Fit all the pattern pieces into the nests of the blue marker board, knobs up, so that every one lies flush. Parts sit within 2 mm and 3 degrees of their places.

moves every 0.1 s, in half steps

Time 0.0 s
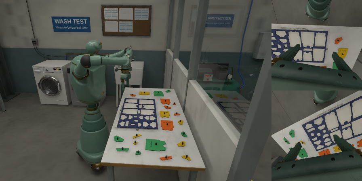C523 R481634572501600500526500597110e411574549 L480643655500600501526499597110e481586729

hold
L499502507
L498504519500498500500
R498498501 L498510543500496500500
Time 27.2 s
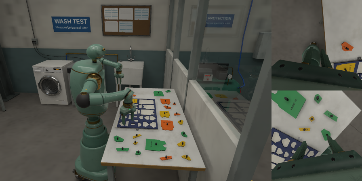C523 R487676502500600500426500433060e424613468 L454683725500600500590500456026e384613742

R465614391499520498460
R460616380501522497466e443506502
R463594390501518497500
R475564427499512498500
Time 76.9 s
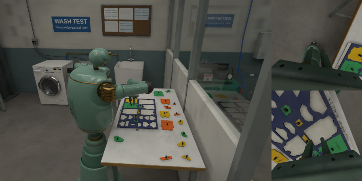C523 R495690602500600501410500543026e524620536 L424684676500600500600500492026e352613667

R586510427500514500500
R597512421500516500500
R602514415498516500500
R602514415498516500500
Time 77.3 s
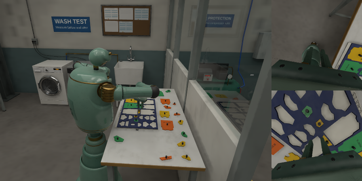C523 R512692588500600502414499551026e532621516 L424683675500600500600500492026e352613667

R602514415500516500500
R604514415500516500500
R602512417498516500500
R602512417498516500500
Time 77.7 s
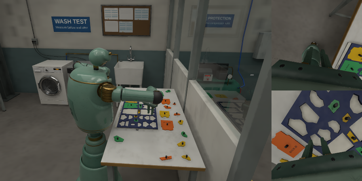C523 R537696568500600501421499562026e535623497 L424683675500600500600500492026e352613667

R602510415500518500500
R602506415500518498500
R604500415500516498500
R604498417500516498500
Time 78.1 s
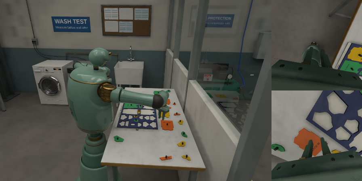C523 R559697550500600501430499571026e533624484 L424683675500600500600500492026e352613667

R603500419500516498500
R604500415498516498500
R602498417500516500500
R599500420500516498500
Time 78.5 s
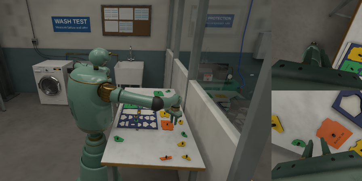C523 R578697534499600501437499578026e533625480 L424683675500600500600500492026e352613667

R587506431500514498500
R570514445500512498500
R543520466
R521524485
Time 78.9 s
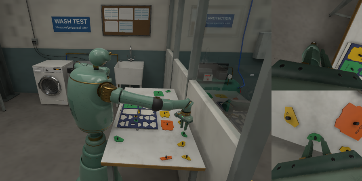C523 R596700520499600501446498584026e533628487 L424683675500600500600500492026e352613667

R508520498498502498500
R500514502
R500506502500500498500
R500504500
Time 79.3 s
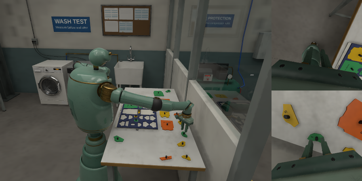C523 R596704519499600501446499584026e533630489 L424683675500600500600500492026e352613667

hold
hold
hold
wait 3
R502506500
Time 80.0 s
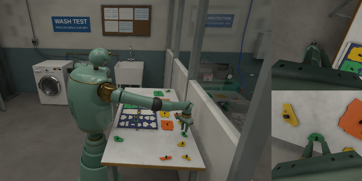C523 R597704520500600501446499584026e533630489 L424683675500600500600500492026e352613667

R504516499
R502524502
R502526502
R502520500
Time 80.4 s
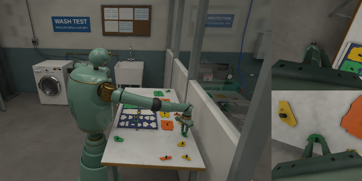C523 R597708520500600501446499584026e533633493 L424683675500600500600500492026e352613667

R500514500
hold
R500502500
hold
hold
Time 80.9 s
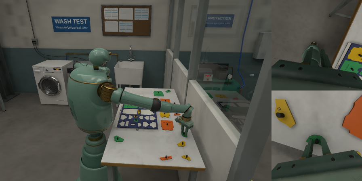C523 R597711520500600501446499584026e532635495 L424683675500600500600500492026e352613667

R498498500500500500474
hold
hold
hold
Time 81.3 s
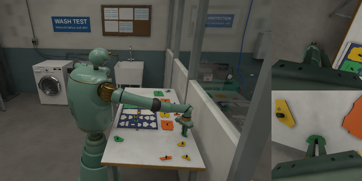C523 R597710520500600501446499584011e532634494 L424683675500600500600500492026e352613667

R500498498
R500486498
R498470500500498500500
R489456505500492500500
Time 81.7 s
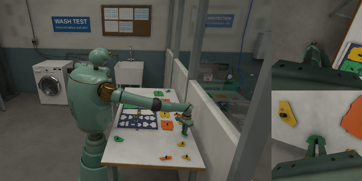C523 R597706520500600501445500584011e533633492 L424683675500600500600500492026e352613667

R476448512500480500500e503464452
R454446525500460500500e499462443
R431456538500442502500e496470446
R411474549500424502500
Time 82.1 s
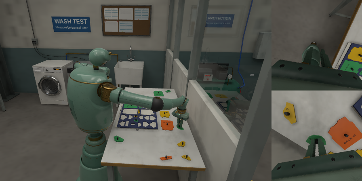C523 R586696526501600500421501561011e532626480 L424683675500600500600500492026e352613667

R397492554501414504500
R394498559501410504500
R392500559500408502500
R392500559500408502500
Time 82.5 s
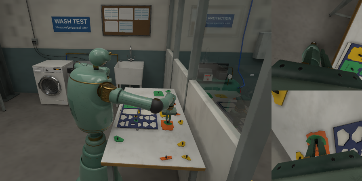C523 R564696538500600501400500500011e531626475 L424683675500600500600500492026e352613667

R392500559500408502500
R395500561500408502500
R394500559500408502500
R394500559500408502500e507510539
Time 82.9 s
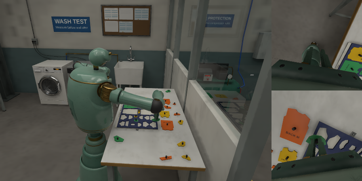C523 R542696551500600501422500438011e532628478 L424683675500600500600500492026e352613667

R394500559500410500500e509508549
R394500559500408500500
R396500558500410502500
R394498557500410502500
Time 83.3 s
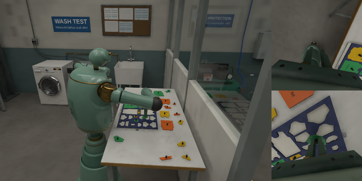C523 R521696563500600500477500403011e533630490 L424683675500600500600500492026e352613667

R394500557500412500500
R394502559502422500500
R398508558502438502500
R415520548500464502500
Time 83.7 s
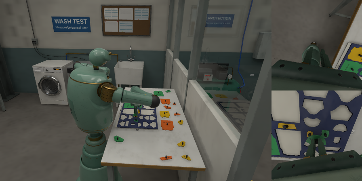C523 R499697575500600500529500404011e532634508 L424683675500600500600500492026e352613667

R430530536500482500500
R456532522
R478528511
R493520504
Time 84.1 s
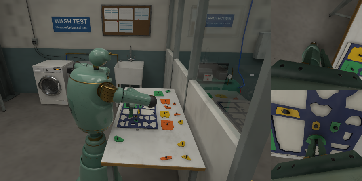C523 R491704580500600500533500406011e528640518 L424683675500600500600500492026e352613667

R500514500
R500508498
R500504498
hold
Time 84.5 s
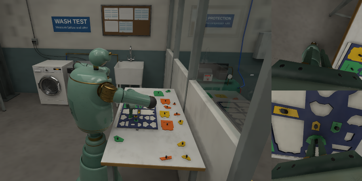C523 R491705580500600500533500405011e528641518 L424683675500600500600500492026e352613667

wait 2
R498500500
R496502501
R498504500
R498506498500498502500
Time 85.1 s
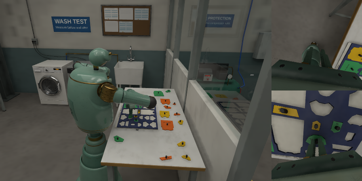C523 R490706580500600500533500405011e527642518 L424683675500600500600500492026e352613667

R498510498
R500512500
R500508500
R500504500
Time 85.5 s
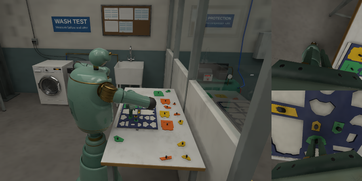C523 R490708580499600500533501406011e527643517 L424683675500600500600500492026e352613667

hold
hold
R500502500500500500515
hold
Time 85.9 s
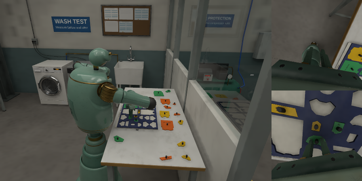C523 R490708580499600500533501406026e527643517 L424683675500600500600500492026e352613667

hold
hold
R500492498
R500478498
R505462495500504500500
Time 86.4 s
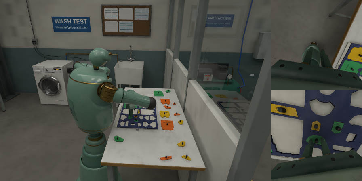C523 R490707580499600501533501406026e527642517 L424683675500600500600500492026e352613667

R511450485500508500500
R527452465500518500500
R546466440500530500500
R563482418498540500500
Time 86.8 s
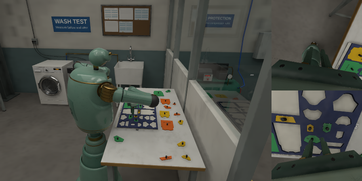C523 R496698573499600501521501402026e532635509 L424684676500600500600500492026e352613667

R576492403498548500500e510486373
R582498393498552500500
R584500391500552500500
R584500391500554500500
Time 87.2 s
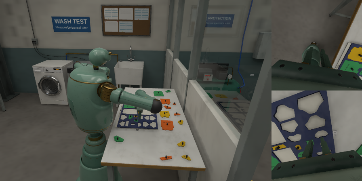C523 R513697551499600501485501401026e531631481 L424683675500600500600500492026e352613667

R584500393498554500500
R586502392498552500500
R584500393498552500500
R582500393498552500500
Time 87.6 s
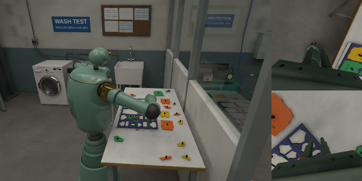C523 R531697529499600501448501415026e523626457 L424683675500600500600500492026e352613667

R584500393498552500500
R586500392498554498500
R585498395500552498500
R584500393500552498500
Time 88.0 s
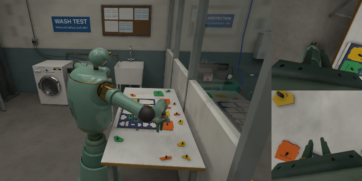C523 R549697506499600501420500441026e514622444 L424683675500600500600500492026e352613667

R584500391498552500500
R584500393498552500500
R584498393498554498500
R585498395498552498500
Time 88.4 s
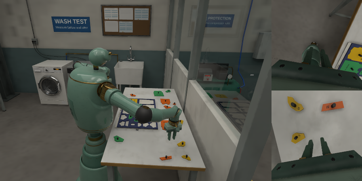C523 R567697483499600501403499476026e511621441 L424683675500600500600500492026e352613667

R583500395498552498500
R578506402498548498500
R566518419498540498500
R546526442498530498500e528512533
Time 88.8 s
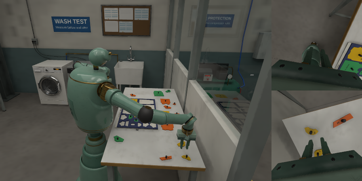C523 R582698462499600501401498510026e515624446 L424683675500600500600500492026e352613667

R525530468498516498500
R514524489497506497500
R504518499
R500510502
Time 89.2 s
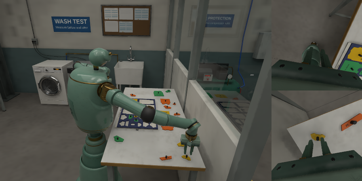C523 R586704458500600500402500519026e518625449 L424683675500600500600500492026e352613667

R498506500
hold
hold
hold
R501500504
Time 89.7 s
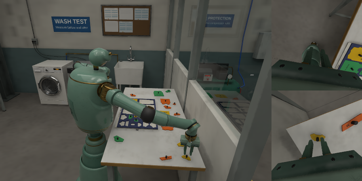C523 R586705458500600500402500518026e518626449 L424683675500600500600500492026e352613667

R499504506
R500508508
R497512507
R498520502
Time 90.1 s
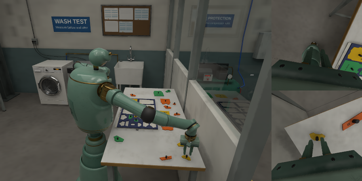C523 R586706460500600500402500518026e518626450 L424683675500600500600500492026e352613667

R500524500
R500522500
R500514500
R500508500
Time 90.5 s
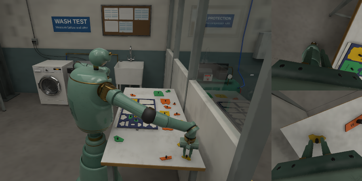C523 R586711460500600500402500518026e519629452 L424683675500600500600500492026e352613667

hold
hold
hold
R498498498
R498498498500500500474
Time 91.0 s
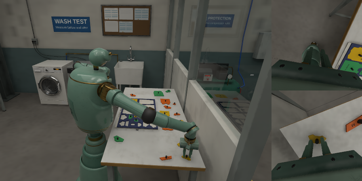C523 R586711460500600500402500518026e519629452 L424683675500600500600500492026e352613667

hold
hold
hold
R500498500
R500486500
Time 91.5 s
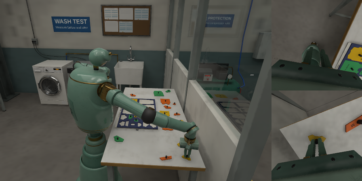C523 R586711460500600500402500518010e519629452 L424683675500600500600500492026e352613667

R498470502
R492456510500504500500
R480446521502508502500
R463446543502516502500
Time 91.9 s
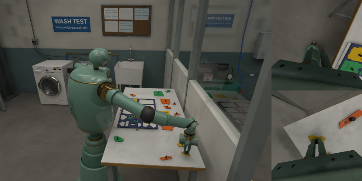C523 R584703462500600500402500521010e516625447 L424683675500600500600500492026e352613667

R445450564500526502500
R431470583500532502500
R421490594500536502500
R416500599500538502500
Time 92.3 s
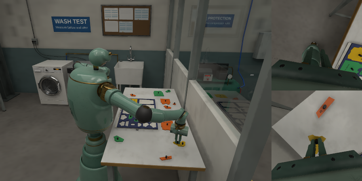C523 R571696478501600500409501542010e511621441 L424683675500600500600500492026e352613667

R414500600503538503500
R415500597503538503500
R414500600500538502500e516498515
R416500599500538502500
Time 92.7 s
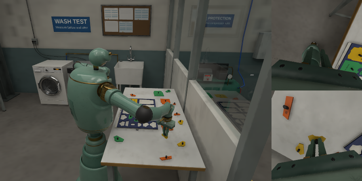C523 R553696498500600500424500565010e512621442 L424683675500600500600500492026e352613667

R414500601500540502500
R414502600500538502500
R415500597500538502500
R415500597502538502500
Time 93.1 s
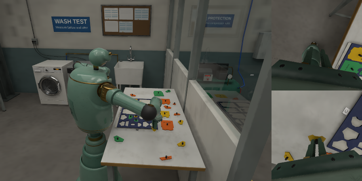C523 R535696519500600500446500584010e519623451 L424683675500600500600500492026e352613667

R417500597502536502500
R417506597500532502500
R421514594500526502500
R429524584500516500500
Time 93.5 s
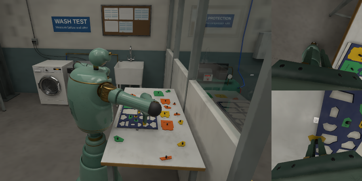C523 R518697540500600500467500594010e529627469 L424683675500600500600500492026e352613667

R443532564500508500500
R464534539
R484528518
R493522506
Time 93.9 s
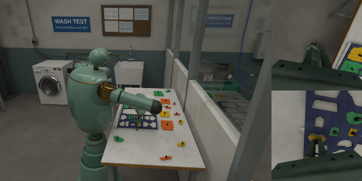C523 R510703549500600500470500595010e531632482 L424683675500600500600500492026e352613667

R498514500
R500508500
hold
hold
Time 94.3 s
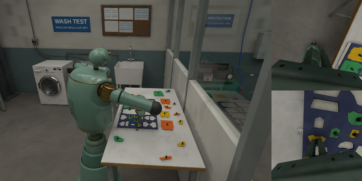C523 R510706550500600500470500595010e531634482 L424683675500600500600500492026e352613667

hold
R500500498
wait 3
R502500500
R504502499502500498500
R504502499
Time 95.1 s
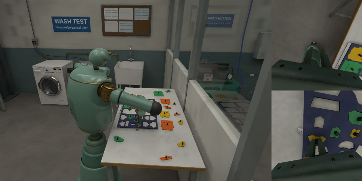C523 R510707550501600501470499595010e531634482 L424683675500600500600500492026e352613667

R502504500
R500508500
R498512500
R500510500
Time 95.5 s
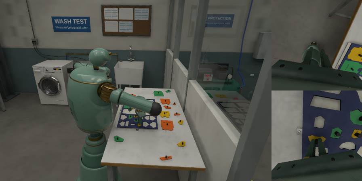C523 R510708550501600501470499595010e531635482 L424683675500600500600500492026e352613667

R500506500
hold
hold
R500500498500500500515
hold
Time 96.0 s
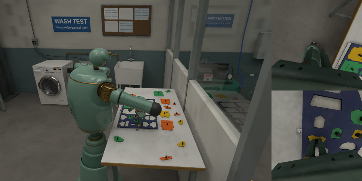C523 R511709550501600501470499595024e531635482 L424683675500600500600500492026e352613667

hold
hold
R498492500
R500478500
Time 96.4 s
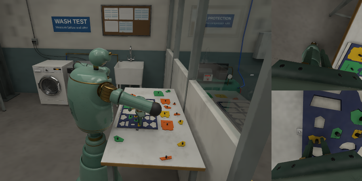C523 R510708550501600501470499595025e531635482 L424683675500600500600500492026e352613667

R505462497500496500500
R516450488500488500500
R535454474500470500500
R559464454500450500500
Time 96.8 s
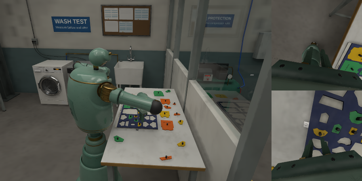C523 R516699546501600501455499589025e531629477 L424683675500600500600500492026e352613667

R582480436500434500500
R598492424500422498500
R607498418500412498500
R610500417500408498500
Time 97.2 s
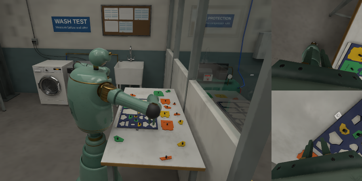C523 R537697530500600502414500550025e525626460 L424683675500600500600500492026e352613667

R610500416500408498500
R610500416500410498500
R608500416498410498500
R608500416497410497500
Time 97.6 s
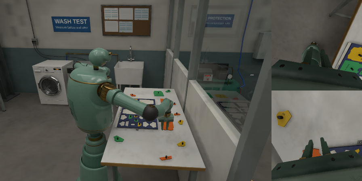C523 R559697512499600501401500487025e520625453 L424683675500600500600500492026e352613667

R609500418499410496500
R610500416499408496500e509500512
R604506423499416496500
R588518435497430497500
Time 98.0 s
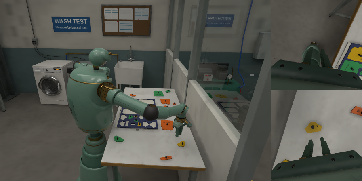C523 R582698495500600502427501432025e521626455 L424683675500600500600500492026e352613667

R560528456498450498500
R532528476498472498500
R512526491499488496500
R504518499499496496500
